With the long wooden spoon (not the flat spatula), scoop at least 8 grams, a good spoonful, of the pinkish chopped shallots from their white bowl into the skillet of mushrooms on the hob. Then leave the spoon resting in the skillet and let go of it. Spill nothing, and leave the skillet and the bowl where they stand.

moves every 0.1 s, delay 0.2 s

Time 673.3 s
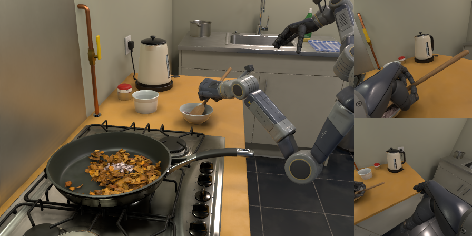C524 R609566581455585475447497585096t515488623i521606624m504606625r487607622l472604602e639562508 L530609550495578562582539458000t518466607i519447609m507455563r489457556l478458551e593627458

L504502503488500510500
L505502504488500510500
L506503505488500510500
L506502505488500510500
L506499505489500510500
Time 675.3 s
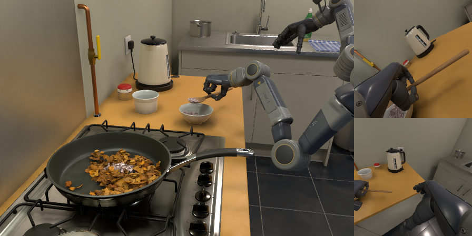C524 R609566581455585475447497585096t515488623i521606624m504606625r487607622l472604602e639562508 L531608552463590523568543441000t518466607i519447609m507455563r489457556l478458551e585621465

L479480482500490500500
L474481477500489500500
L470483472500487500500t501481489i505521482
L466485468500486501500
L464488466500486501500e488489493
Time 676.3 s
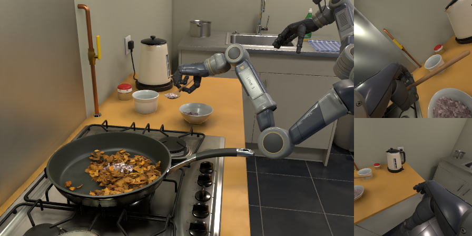C524 R609566581455585475447497585096t515488623i521606624m504606625r487607622l472604602e639562508 L500593525458590506587543474000t517466607i519447609m507455563r489457556l478458551e573611464

L465498462500487500500e491489492
L465499461500487500500e491488494
L466500462500487501500e491488495
L466501461500487501500e491488495
L466502462500487501500e491487496
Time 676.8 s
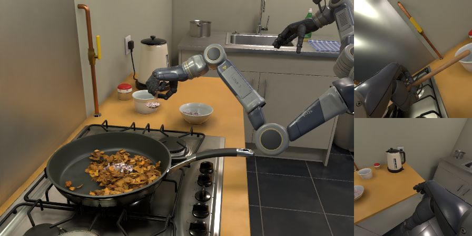C524 R609566581455585475447497585096t515488623i521606624m504606625r487607622l472604602e639562508 L479593504458591496591542497000t517466607i519447609m507455563r489457556l478458551e568605460

L467501462502487501500
L471497465506487502500
L475492470510487504500
L479489475513489505500
L483487478514491506500
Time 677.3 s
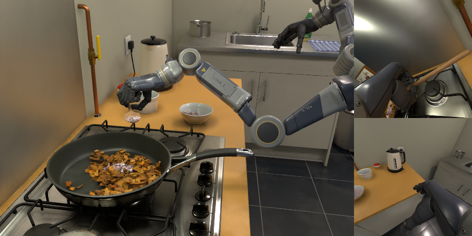C524 R609566581455585475447497585096t515488623i521606624m504606625r487607622l472604602e639562508 L460594483459591489588542521000t517466607i519447609m507455563r489457556l478458551e563598458

L487487479514491506500
L489487480515492507500
L492486482515494508500
L496487483515495508500
L499487483515496508500
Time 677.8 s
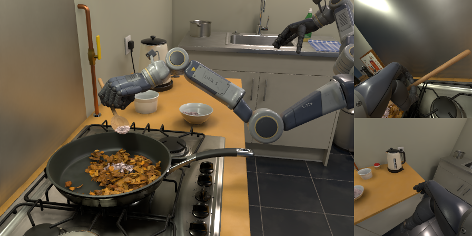C524 R609566581455585475447497585096t515488623i521606624m504606625r487607622l472604602e639562508 L450588472451587505578541547000t517466607i519447609m507455563r489457556l478458551e560593457

L500487483516496509500
L501488483516496509500e504507491
L502489483515497509500
L504490483515497509500
L505491483515497509500
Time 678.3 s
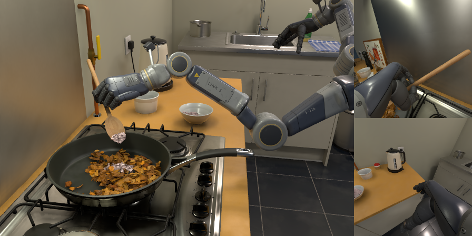C524 R609566581455585475447497585096t515488623i521606624m504606625r487607622l472604602e639562508 L447581463437574524567536565000t517466607i519447609m507455563r489457556l478458551e562596453

L506491484515497510500
L508492484514497510500
L509494484514497509500
L509495485513497509500t501482490i505521481
L508496487511497508500
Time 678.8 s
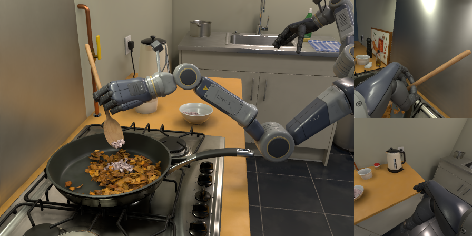C524 R609566581455585475447497585096t515488623i521606624m504606625r487607622l472604602e639562508 L449576455424553538558526577000t517466607i519447609m507455563r489457556l478458551e567603451

L506497490508498506500
L505498494505499504500
L504499496504499503500
hold
L502498500
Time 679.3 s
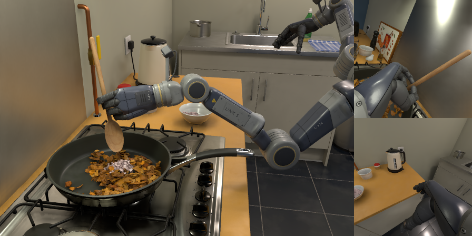C524 R609566581455585475447497585096t515488623i521606624m504606625r487607622l472604602e639562508 L451574449417535543551518584000t517466607i519447609m507455563r489457556l478458551e571609451

L502498500
hold
hold
L501499499498500499500
L499500498496501497500
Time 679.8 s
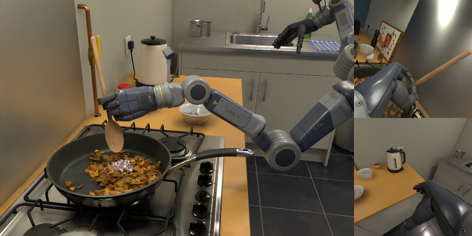C524 R609566581455585475447497585096t515488623i521606624m504606625r487607622l472604602e639562508 L452574448416533543551517584000t517466607i519447609m507455563r489457556l478458551e571609451

L497501497493501495500
L495503496490501493500
L493506497487501491500
L493507499486501490500e490485492
L494509500486501490500
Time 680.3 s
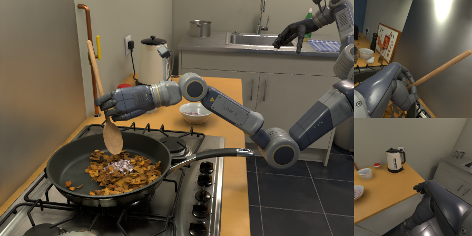C524 R609566581455585475447497585096t515488623i521606624m504606625r487607622l472604602e639562508 L450575447419541541553521582000t517466607i519447609m507455563r489457556l478458551e569606450

L494510499486501490500
L495512499486501490500
L495513500486501490500
L496515500486501490500
L497517499485501490500
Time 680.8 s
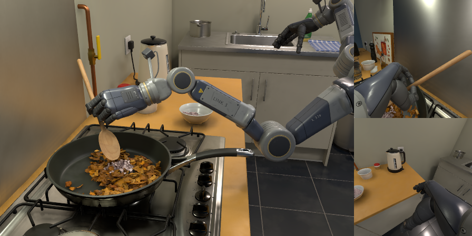C524 R609566581455585475447497585096t515488623i521606624m504606625r487607622l472604602e639562508 L446582446431567527560532573000t517466607i519447609m507455563r489457556l478458551e564599447

L497519498486501490500
L497520497486501491500
L499521496488501492500
L500521495490501493500
L501518496494501496500
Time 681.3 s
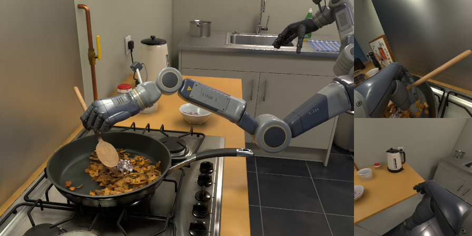C524 R609566581455585475447497585096t515488623i521606624m504606625r487607622l472604602e639562508 L444592445444582510567538563000t517466606i519447609m507455563r489457556l478458551e561594448

L502515497497500498500
L502511497
L502507499
L502504499
hold
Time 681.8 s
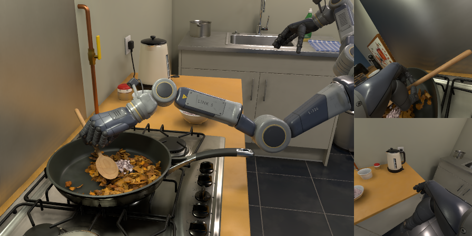C524 R609566581455585475447497585096t515488623i521606624m504606625r487607622l472604602e639562508 L443604443452588499572540557000t517466606i519447609m507455563r489457556l478458551e562594448

hold
hold
hold
Lt502482491i505521480
hold
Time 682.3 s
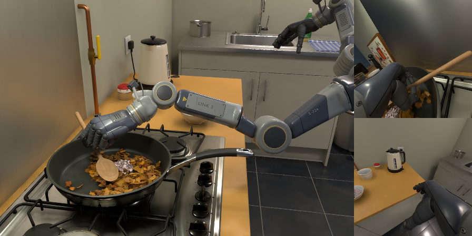C524 R609566581455585475447497585096t515488623i521606624m504606625r487607622l472604602e639562508 L443605442452588499572540557000t517466606i519447609m507455563r489457556l478458551e562595448

hold
hold
hold
hold
hold
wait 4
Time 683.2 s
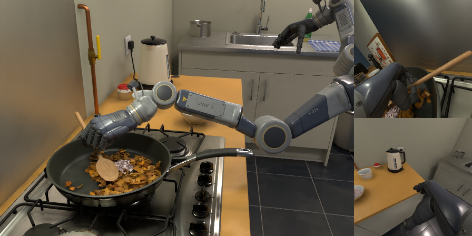C524 R609566581455585475447497585096t515488623i521606624m504606625r487607622l472604602e639562508 L443605442452588499572540557000t517466607i519447609m507455563r489457556l478458551e562595448

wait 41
Lt503482492i506521479
hold
hold
Lt501490496i503513490
Lt500499499i500502499
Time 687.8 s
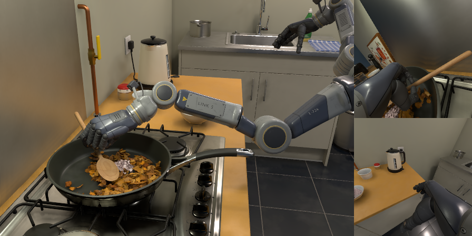C524 R609566581455585475447497585096t515488623i521606624m504606625r487607622l472604602e639562508 L443605442452588499572540557000t517466607i519447609m507455563r489457556l478458551e562595448

Lt500501500i500499500
Lt500503501i500498500
Lt500504500i500497500
L501499500t500507501i499490499m500501502r500501502l500501501
Lt499511498i498482498m500501506r500502504l500501504
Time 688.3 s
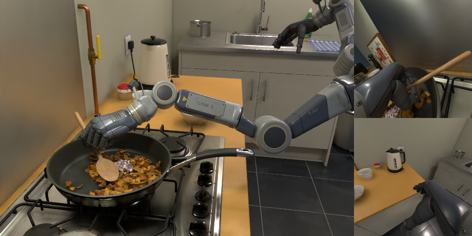C524 R609566581455585475447497585096t515488623i521606624m504606625r487607622l472604602e639562508 L443605442452588499572540557003t517467607i519445609m507455563r489457556l478458551e562595448

Lt499508499i498487499r500501503l500501503
Lt500503499m500500506r500501506l501501505
Lm500500506
L502497500r500500504l500500503
L502494500l500500502
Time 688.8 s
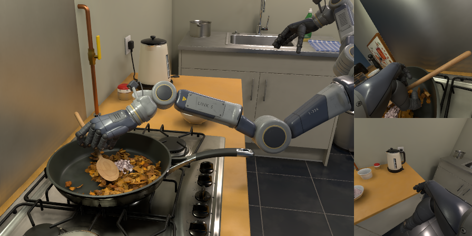C524 R609566581455585475447497585096t515488623i521606624m504606625r487607622l472604602e639562508 L443605443452588499572540557021t516478606i517428608m507456569r490459560l478460555e562595448

L502489500r500500502
L503484499l501500501
L504477499l501500501
L505470500
L507463501m500500501e495486497
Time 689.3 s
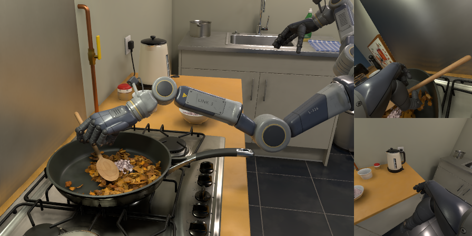C524 R609566581455585475447497585096t515488623i521606624m504606625r487607622l472604602e639562508 L443601443452588499572540557021t517478606i517428608m507456574r490459565l478460559e561594448

L511458501
L517455500
L523455501
L528458502i500501500
L533463502
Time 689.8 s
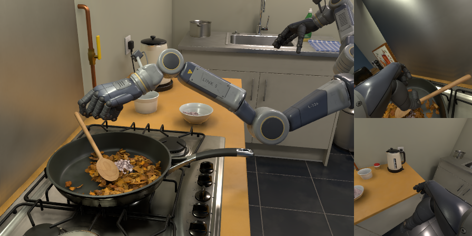C524 R609566581455585475447497585096t515488623i521606624m504606625r487607622l472604602e639562508 L448581443452588499571540557021t517478606i517428608m507456574r490459566l479461559e559588447

L535469502
L534477502
L530484502e502503495
L525490502
L519494501
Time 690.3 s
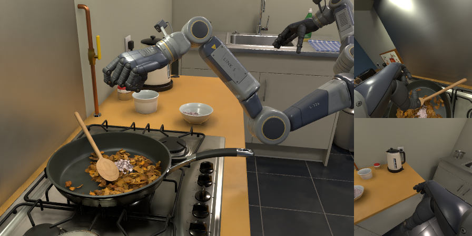C524 R609566581455585475447497585096t515488623i521606624m504606625r487607622l472604602e639562508 L465563444451587499571540557020t517478606i517429608m507456574r490459566l479461559e559588445

L513497501
L508498500
L505498500
hold
hold
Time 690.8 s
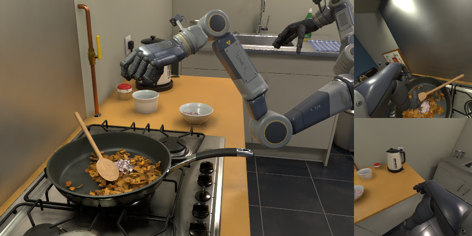C524 R609566581455585475447497585096t515488623i521606624m504606625r487607622l472604602e639562508 L473560445452588499571540557020t517478606i517429608m507456574r490459566l479461559e560589444

hold
hold
hold
hold
hold
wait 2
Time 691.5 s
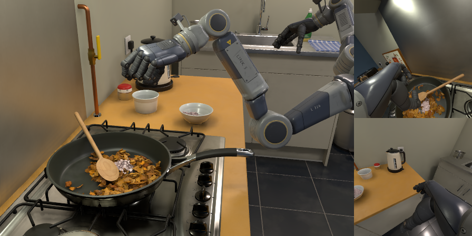C524 R609566581455585475447497585096t515488623i521606624m504606625r487607622l472604602e639562508 L473560445452588499572540557020t517478606i517429608m507456574r490459566l479461559e560589444

hold
hold
hold
hold
hold
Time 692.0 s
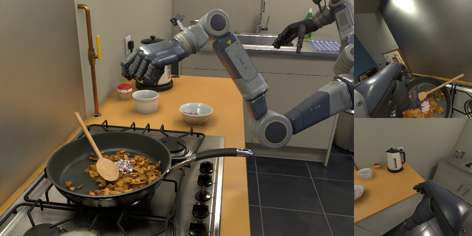C524 R609566581455585475447497585096t515488623i521606624m504606625r487607622l472604602e639562508 L473560445452588499572540557020t517478606i517429608m507456574r490459566l479461559e560589444

hold
hold
hold
hold
hold
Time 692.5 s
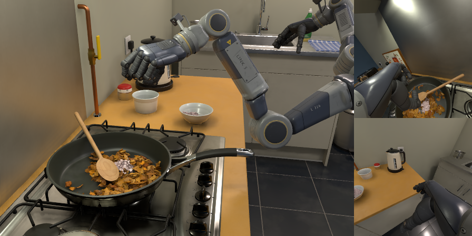C524 R609566581455585475447497585096t515488623i521606624m504606625r487607622l472604602e639562508 L473560445452588499572540557020t517478606i517429608m507456574r490459566l479461559e560589444

done
